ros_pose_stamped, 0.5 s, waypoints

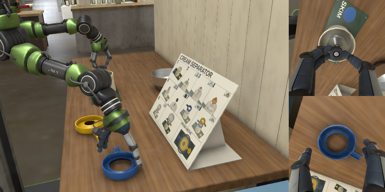R 368 -511 60, 0 1 -100, -58 81 0, 126, tips 0 -76 145, 12 74 147, -12 74 146. L 437 175 145, -2 0 -100, 96 29 -2, 23, tips 0 21 145, 12 -20 146, -12 -19 146. Base. Camera 245 -1206 545, 27 88 -39, 95 -31 -4
right_pose: {position: {x: 0.3681, y: -0.5110, z: 0.0602}, orientation: {x: -0.307, y: 0.952, z: 0.002, w: 0.001}}
right_gripper: {position: 0.1261}
right_thumb: {thumb_x: 0.0000, thumb_y: -0.0755, thumb_z: 0.1454}
right_index: {index_x: 0.0115, index_y: 0.0743, index_z: 0.1468}
right_middle: {middle_x: -0.0115, middle_y: 0.0741, middle_z: 0.1464}
left_pose: {position: {x: 0.4365, y: 0.1752, z: 0.1446}, orientation: {x: -0.596, y: -0.803, z: 0.005, w: 0.007}}
left_gripper: {position: 0.0232}
left_thumb: {thumb_x: 0.0000, thumb_y: 0.0211, thumb_z: 0.1446}
left_index: {index_x: 0.0115, index_y: -0.0197, index_z: 0.1463}
left_middle: {middle_x: -0.0115, middle_y: -0.0186, middle_z: 0.1459}
base: {forward: 0.0000, left: 0.0000, turn_left: 0.000}

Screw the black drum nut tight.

right_pose: {position: {x: 0.3682, y: -0.5110, z: 0.0602}, orientation: {x: -0.307, y: 0.952, z: 0.002, w: 0.001}}
right_thumb: {thumb_x: 0.0000, thumb_y: -0.0747, thumb_z: 0.1449}
right_index: {index_x: 0.0115, index_y: 0.0737, index_z: 0.1461}
right_middle: {middle_x: -0.0115, middle_y: 0.0740, middle_z: 0.1464}
left_pose: {position: {x: 0.4368, y: 0.1766, z: 0.1454}, orientation: {x: -0.255, y: -0.967, z: 0.001, w: -0.002}}
left_gripper: {position: 0.0326}
left_thumb: {thumb_x: 0.0000, thumb_y: 0.0253, thumb_z: 0.1448}
left_index: {index_x: 0.0115, index_y: -0.0243, index_z: 0.1464}
left_middle: {middle_x: -0.0115, middle_y: -0.0224, middle_z: 0.1461}
base: {forward: -0.0001, left: -0.0001, turn_left: 0.000}
